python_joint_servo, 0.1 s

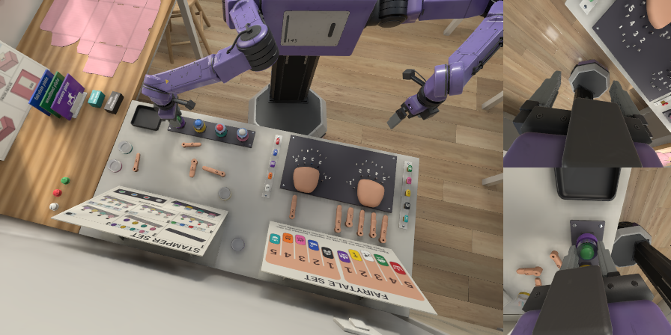R joints 116 -20 -64 118 -128 77 159, 363 -479 56, -1 0 -100, -100 -2 1, 38. L joints 155 72 37 124 74 108 -147, 400 308 165, 0 0 -100, 41 -91 0, 94. Torso joints 649. Base. Camera 826 -157 984, -29 -3 -96, -3 100 -3
right.servo_j([2.028, -0.348, -1.121, 2.053, -2.235, 1.345, 2.769])
right.gripper.move(0.038)
left.servo_j([2.701, 1.263, 0.638, 2.167, 1.292, 1.890, -2.574])
left.gripper.move(0.094)
torso.move(0.649)
base.move(0.000, 0.000, 0.000)

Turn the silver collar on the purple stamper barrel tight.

right.servo_j([1.980, -0.365, -1.159, 2.052, -2.216, 1.396, 2.977])
right.gripper.move(0.048)
left.servo_j([2.700, 1.262, 0.638, 2.167, 1.293, 1.889, -2.574])
